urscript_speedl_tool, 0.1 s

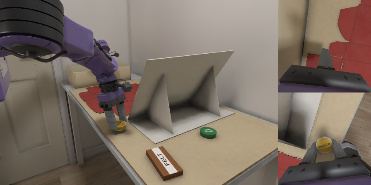R -83 311 598, 18 98 -10, -48 0 -88, 51. L -188 285 1173, 18 97 19, 52 7 -85, 0. Base. Camera 1112, -1 31 95, 100 2 0

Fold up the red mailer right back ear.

speedl(in_tool([-0.005, 0.010, 0.041, 0.00, 0.00, 0.00]), a=5) # right
rq_move(123) # right
speedl(in_tool([0.000, 0.000, 0.000, 0.00, 0.00, 0.00]), a=5) # left
rq_move(255) # left
set_base([0.000, 0.000, 0.00])
